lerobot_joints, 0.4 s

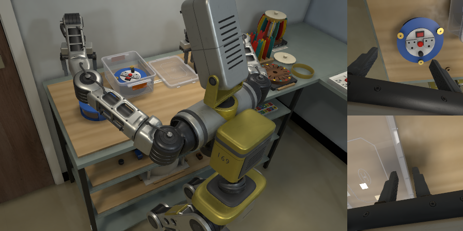R joints 95 44 -102 49 -82 86 16, 564 -419 879, 0 0 -100, -22 -98 0, 28. L joints 104 17 -84 42 91 -106 -7, 592 188 1031, 1 0 -100, -54 -84 -1, 100. Torso joints 332. Base. Camera -352 621 1705, 52 -54 -66, -68 -73 7
{"right_j1.pos": 95.4, "right_j2.pos": 44.4, "right_j3.pos": -102.0, "right_j4.pos": 48.6, "right_j5.pos": -81.8, "right_j6.pos": 86.4, "right_j7.pos": 16.3, "right_grip.pos": 26, "left_j1.pos": 103.8, "left_j2.pos": 16.8, "left_j3.pos": -83.6, "left_j4.pos": 41.6, "left_j5.pos": 90.7, "left_j6.pos": -106.2, "left_j7.pos": -7.0, "left_grip.pos": 91, "t1.pos": 331.8, "forward.pos": 0.0, "left.pos": 0.0, "turn_left.pos": 0.0}

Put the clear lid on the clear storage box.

{"right_j1.pos": 94.2, "right_j2.pos": 44.4, "right_j3.pos": -102.0, "right_j4.pos": 48.5, "right_j5.pos": -81.9, "right_j6.pos": 85.2, "right_j7.pos": 16.3, "right_grip.pos": 26, "left_j1.pos": 103.8, "left_j2.pos": 16.8, "left_j3.pos": -83.6, "left_j4.pos": 41.6, "left_j5.pos": 90.7, "left_j6.pos": -106.2, "left_j7.pos": -7.0, "left_grip.pos": 91, "t1.pos": 331.8, "forward.pos": 0.0, "left.pos": 0.0, "turn_left.pos": 0.0}
